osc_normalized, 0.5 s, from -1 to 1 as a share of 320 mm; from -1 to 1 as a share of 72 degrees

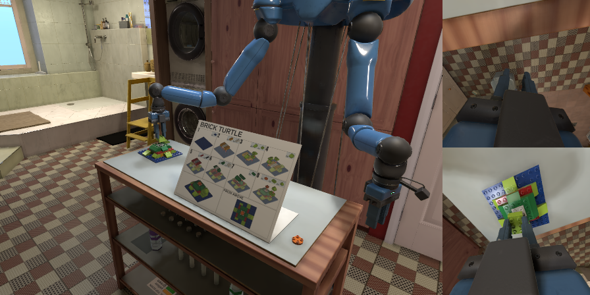R 475 -556 111, -1 0 -100, 96 -26 -1, 25. L 460 441 65, 0 -1 -100, -95 31 -1, 29. Base. Camera 1262 534 554, -70 -61 -36, -66 76 0

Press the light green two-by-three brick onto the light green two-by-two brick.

[0.003, -0.172, -0.024, -0.001, 0.005, 0.128, 0.71, 0.000, 0.000, 0.000, 0.000, 0.000, 0.000, 0.37, 0.000, 0.000, 0.000]
